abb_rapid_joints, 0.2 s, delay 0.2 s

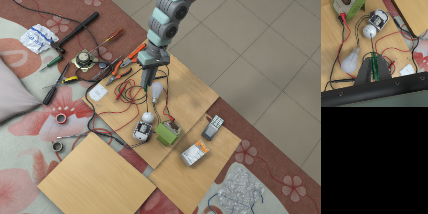R joints -6 -11 9 23 34 -13 94, 317 8 147, 37 21 -90, 92 -18 34, 17. Torso joints 454. Base. Camera 601 297 1013, -29 -19 -94, -77 62 11
MoveAbsJ [-5.9,-10.6,9.2,23.1,33.9,-12.6,94.5], vmax, fine, tool0;
g_MoveTo 16.7;
Set_torso [453.7];
Set_base [0.0,0.0,0.0];

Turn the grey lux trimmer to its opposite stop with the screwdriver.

MoveAbsJ [-15.5,-11.5,9.3,22.4,29.5,-8.3,85.0], vmax, fine, tool0;
g_MoveTo 1.5;
